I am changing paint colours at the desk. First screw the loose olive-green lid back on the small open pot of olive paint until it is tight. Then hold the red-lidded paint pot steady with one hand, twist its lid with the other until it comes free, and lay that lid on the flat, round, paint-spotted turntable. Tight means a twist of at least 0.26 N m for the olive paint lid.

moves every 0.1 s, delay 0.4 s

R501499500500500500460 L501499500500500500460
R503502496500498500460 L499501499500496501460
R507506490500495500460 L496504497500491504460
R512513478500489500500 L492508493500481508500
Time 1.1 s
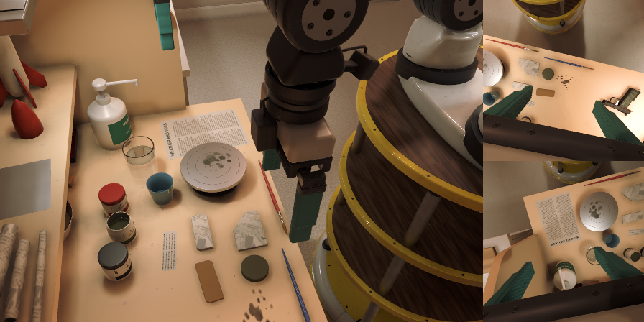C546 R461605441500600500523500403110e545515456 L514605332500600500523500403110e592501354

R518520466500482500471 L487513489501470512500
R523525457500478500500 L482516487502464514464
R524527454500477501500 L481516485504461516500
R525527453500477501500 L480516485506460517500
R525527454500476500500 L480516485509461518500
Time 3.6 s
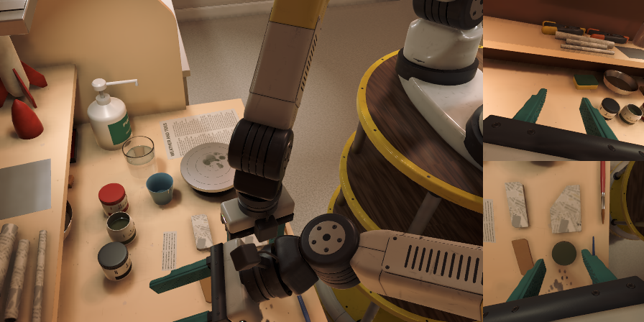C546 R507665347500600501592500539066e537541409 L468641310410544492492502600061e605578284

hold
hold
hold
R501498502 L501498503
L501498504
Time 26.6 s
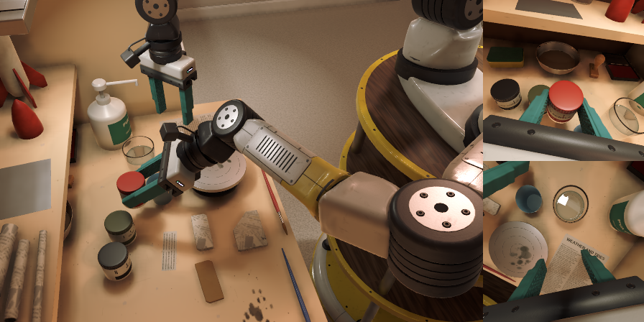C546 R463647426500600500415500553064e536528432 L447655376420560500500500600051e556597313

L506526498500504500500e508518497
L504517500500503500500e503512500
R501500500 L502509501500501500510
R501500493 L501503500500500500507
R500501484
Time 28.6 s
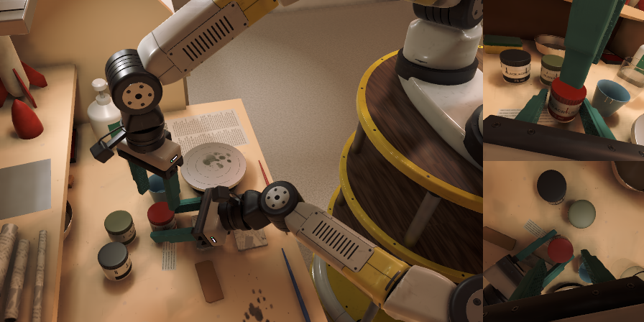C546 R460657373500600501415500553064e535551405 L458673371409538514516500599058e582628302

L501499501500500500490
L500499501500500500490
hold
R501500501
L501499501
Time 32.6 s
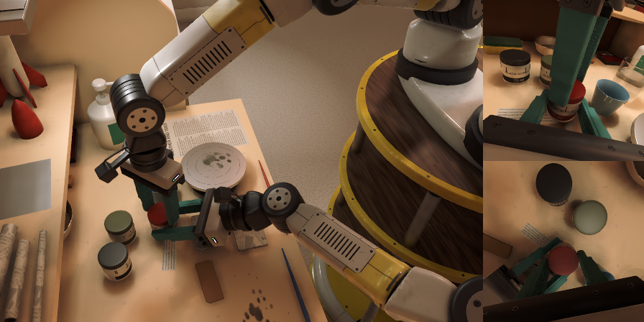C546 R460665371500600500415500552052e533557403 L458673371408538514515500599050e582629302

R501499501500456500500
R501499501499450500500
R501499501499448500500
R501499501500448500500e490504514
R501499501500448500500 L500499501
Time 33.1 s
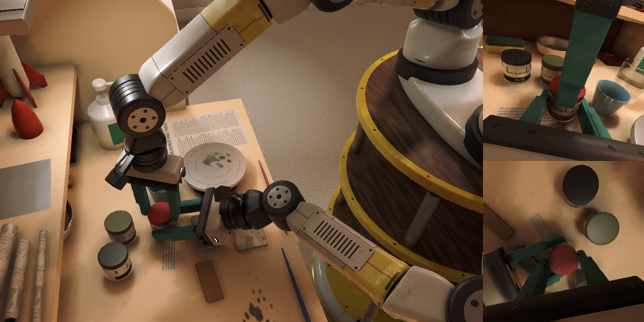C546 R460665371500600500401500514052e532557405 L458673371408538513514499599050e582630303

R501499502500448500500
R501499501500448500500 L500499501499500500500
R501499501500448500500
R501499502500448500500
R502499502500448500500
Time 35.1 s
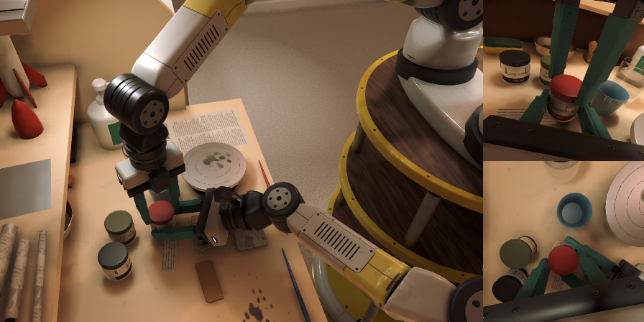C546 R460664371500600500575500566052e520561427 L458673372408537514515500599050e583630302

R501493501500494500500
hold
hold
hold
hold
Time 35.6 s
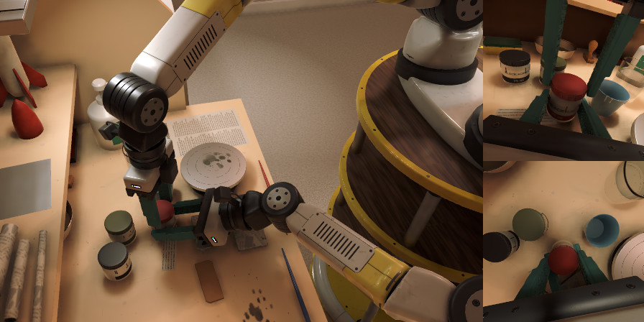C546 R460663371500600500524500597052e518564431 L458673371408537514515500599050e582630302

R502493502 L501499501500500500510
R504487505 L501499501500500500508
R511482515
R518482526
R524488536
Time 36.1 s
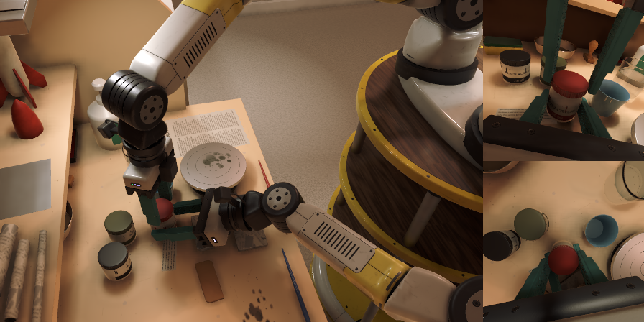C546 R460663371501600500524500597052e518564431 L458673371408537514515500599050e582630302

R529495542 L500499501
R531499544 L500499501499500497500
R530502544 L501497501499500493500
R527509539 L502496501498500488500
R522515531 L502495501498500484500
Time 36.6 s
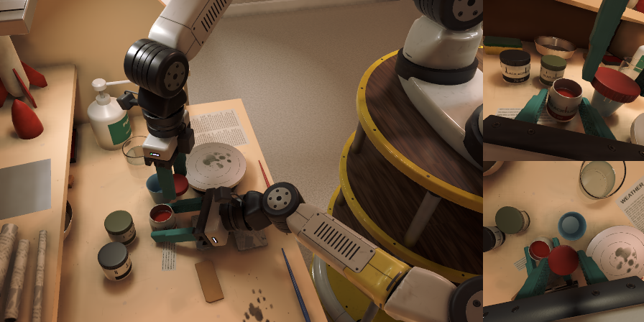C546 R469655384500600500524500597052e521550442 L458673371408537514515500599058e583630302

R516519522 L502495501498500486500
R510519515 L502496501498500490460
R505513508 L501497500499500494460
R502506503500500501516 L501498500500500498460
R501502500
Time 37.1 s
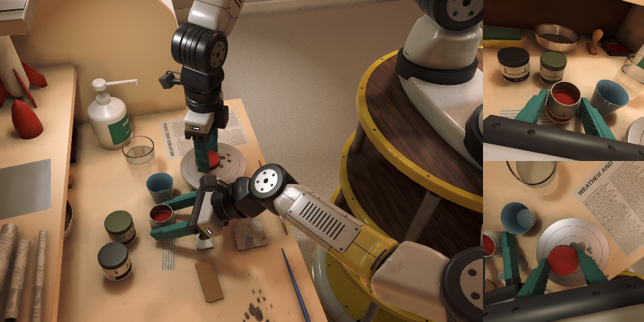C546 R483660404500600500524500597052e526537458 L458672372417554513515500599058e574613301

R501500500500500500500 L501499500500500500460
L500499500500500500490
L500499501500500501490
L501499501500500501490
hold
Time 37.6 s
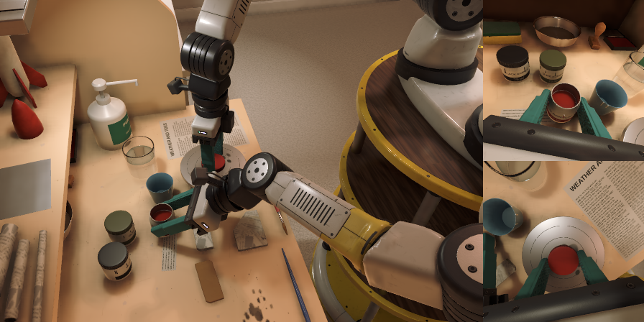C546 R485666407500600500524500597052e525539459 L458671372421560512515500599050e569603302

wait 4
R501493501 L499493500500498500500
R501484503 L498485501500497500500
R501473510 L497475502499495500500
R501466518e512484520 L494468503499493500500
R500462527 L487470506500491500500
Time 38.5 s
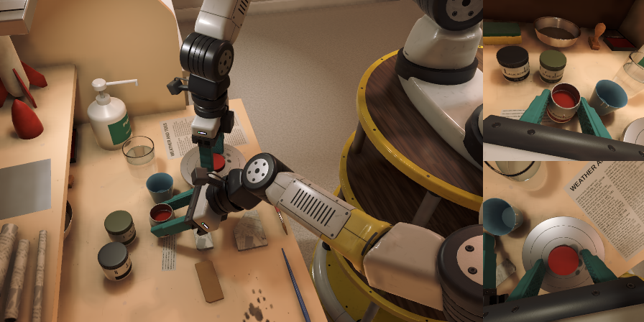C546 R485666407500600500524500597068e525539459 L458671372421560512515500599050e569604302

R499463533 L480477509500491500500
R500464534 L471486513500491500500
R500466533 L465494516500491500500
R500473526 L464501517500491500500
R501482517 L467507516500491501500
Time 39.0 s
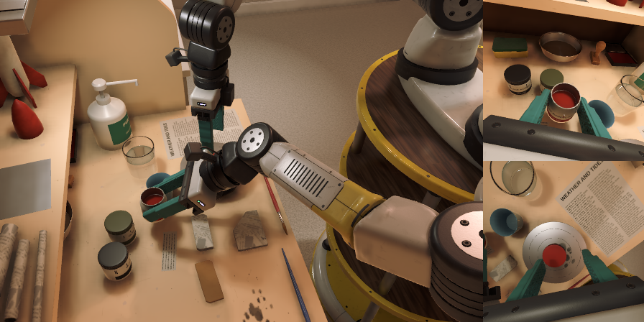C546 R485651414500600500524500597068e532530468 L454658373420560504504500600050e564596305

R501491508 L475517511499491501500
L485527506499492501500e485525529
L492530503500494501500
L496527502500496500500
L499517500500498500500
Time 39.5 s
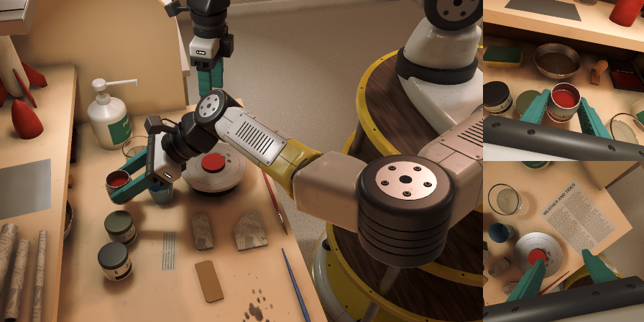C546 R485635429500600500524500597068e543520478 L436657381421561490487500599050e547597324

L501508500500500500510
L501503499500500500507
hold
hold
hold
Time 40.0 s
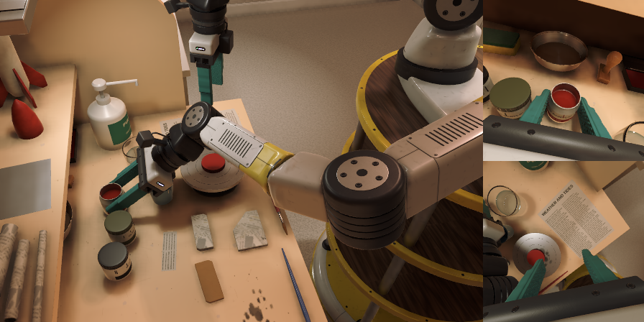C546 R485634430500600500524500597068e543520478 L431670384422560482477500597050e542607334

hold
hold
hold
hold
hold
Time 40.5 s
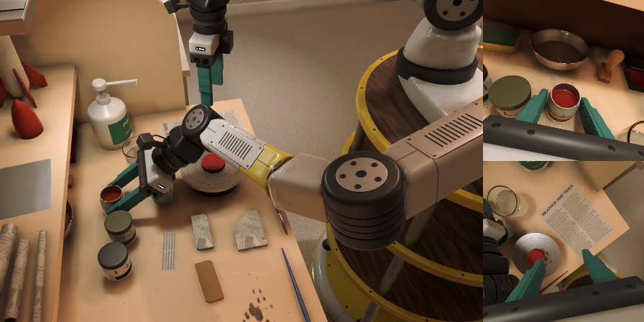C546 R485634430500600500524500597068e543520478 L431671383422560482477500597057e542607334

R502499499 L501499499
hold
R501499499
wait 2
L506495501
L511488502
L517478503
L521470503
L525466498
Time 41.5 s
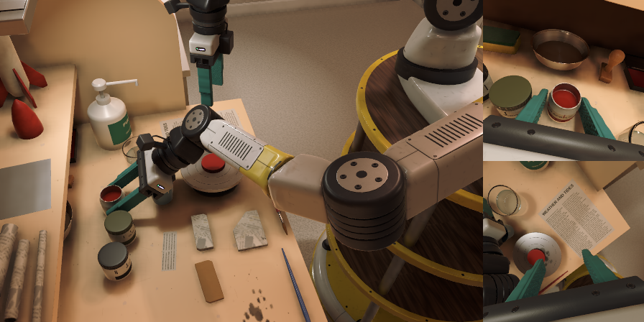C546 R485634430500600500524500597068e543520478 L431671383422560482477500597057e542607334

L529465492e512483478
L534466483
L537468477
L532475479
L523483486
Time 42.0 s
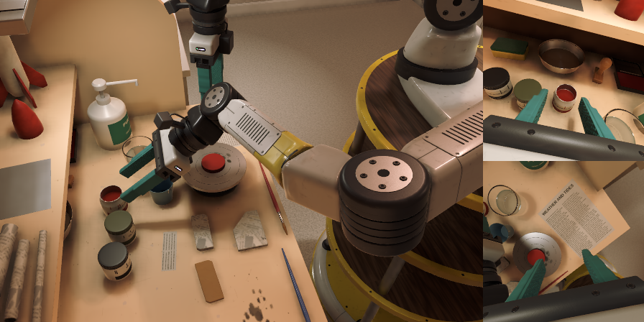C546 R485634430500600500524500597068e543520478 L442657383422560482477500597057e545600327

L511491493
hold
hold
hold
hold
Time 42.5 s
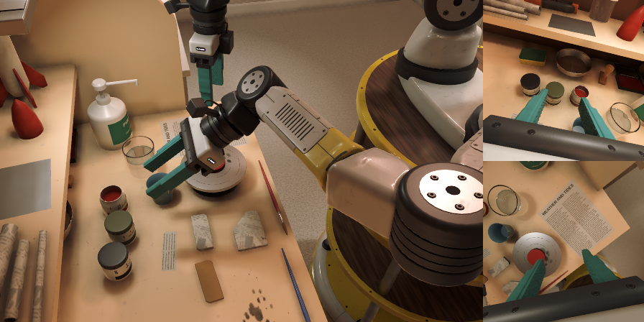C546 R485634430500600500524500597068e543520478 L457644374422560482477500597057e555590313

hold
hold
hold
L502499500
hold
L501499500
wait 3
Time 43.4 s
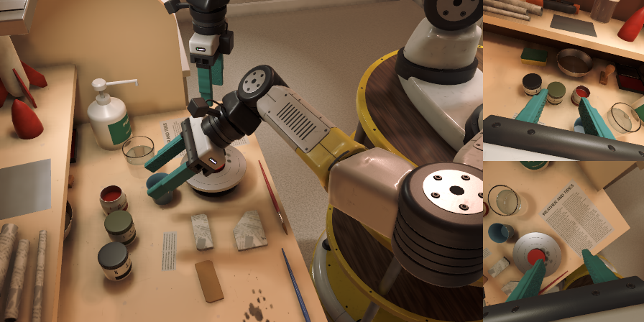C546 R485634430500600500524500597068e543520478 L458644374422560482477500597057e556590312

hold
hold
hold
hold
hold
